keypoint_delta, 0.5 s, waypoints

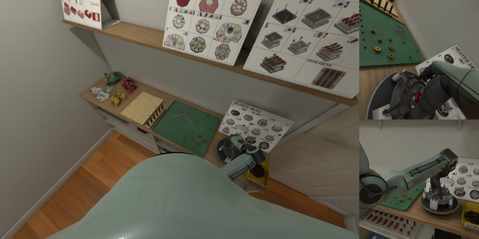R 384 835 318, 13 99 2, -11 -1 99, 107, tips 19 -9 149, 27 116 151, 5 118 150, -16 117 146. Base. Camera 1807, 0 83 56, 100 0 0

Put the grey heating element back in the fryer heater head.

R500501500500499494499500503t500499500i501500500m500500500r500500500 B500500500
